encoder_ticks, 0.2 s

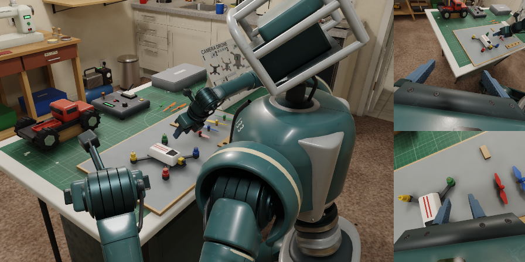R joints 82 62 -90 132 -134 86 90, 445 -257 87, 55 -18 -82, -31 -95 0, 42. L joints -8 57 58 143 -71 90 -2, 303 282 269, 59 -56 -58, -69 -72 -1, 110. Torso joints 325. Base. Camera -73 654 674, 39 -78 -48, -89 -45 1
2977,2759,1018,3553,528,3028,3076,42,1955,2694,2703,3674,1235,3068,2026,110,325,0,0,2048

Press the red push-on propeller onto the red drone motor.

2963,2846,1027,3559,526,3008,3061,34,1955,2694,2703,3675,1234,3068,2026,110,325,0,0,2048
